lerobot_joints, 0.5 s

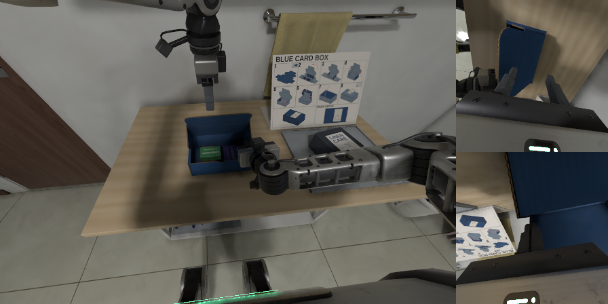R joints 63 41 -101 122 -14 -79 97, 487 -117 99, 93 5 -36, -6 100 -3, 2. L joints 119 3 -119 66 124 -78 -36, 519 4 248, 8 1 -100, 100 2 8, 60. Torso joints 364. Base. Head -6 49. Camera 118 -8 474, 66 -6 -75, -10 -100 0
{"right_j1.pos": 62.9, "right_j2.pos": 41.4, "right_j3.pos": -100.8, "right_j4.pos": 122.1, "right_j5.pos": -13.5, "right_j6.pos": -79.5, "right_j7.pos": 97.2, "right_grip.pos": 2, "left_j1.pos": 119.1, "left_j2.pos": 2.7, "left_j3.pos": -119.2, "left_j4.pos": 66.2, "left_j5.pos": 124.2, "left_j6.pos": -77.6, "left_j7.pos": -35.9, "left_grip.pos": 54, "t1.pos": 363.8, "forward.pos": 0.0, "left.pos": 0.0, "turn_left.pos": 0.0, "pan.pos": -5.7, "tilt.pos": 48.8}

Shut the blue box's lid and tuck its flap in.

{"right_j1.pos": 62.9, "right_j2.pos": 41.5, "right_j3.pos": -100.8, "right_j4.pos": 122.0, "right_j5.pos": -13.7, "right_j6.pos": -79.3, "right_j7.pos": 97.5, "right_grip.pos": 0, "left_j1.pos": 119.3, "left_j2.pos": 4.9, "left_j3.pos": -119.9, "left_j4.pos": 74.1, "left_j5.pos": 122.1, "left_j6.pos": -73.2, "left_j7.pos": -31.0, "left_grip.pos": 54, "t1.pos": 363.7, "forward.pos": 0.0, "left.pos": 0.0, "turn_left.pos": 0.0, "pan.pos": -5.6, "tilt.pos": 48.8}
